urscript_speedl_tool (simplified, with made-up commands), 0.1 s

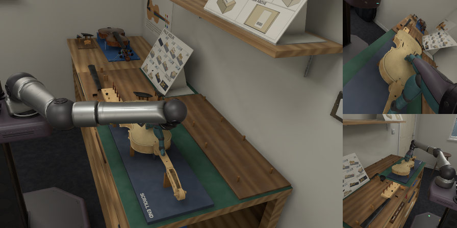R -8 676 904, 0 100 3, -37 -2 93, 96, tips 15 -37 106, 21 130 106, 4 134 105, -13 131 104, -31 125 83. Base. Camera 775, 4 52 86, 100 -8 0

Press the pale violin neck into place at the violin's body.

speedl(in_tool([-0.001, -0.004, 0.005, 0.00, 0.00, 0.00]), a=5)
rq_move(0)
set_thumb([0.000, 0.000, 0.000])
set_index([0.000, 0.000, 0.000])
set_middle([0.001, -0.010, 0.016])
set_ring([0.000, 0.000, 0.000])
set_little([0.000, 0.000, 0.000])
set_base([0.000, 0.000, 0.00])
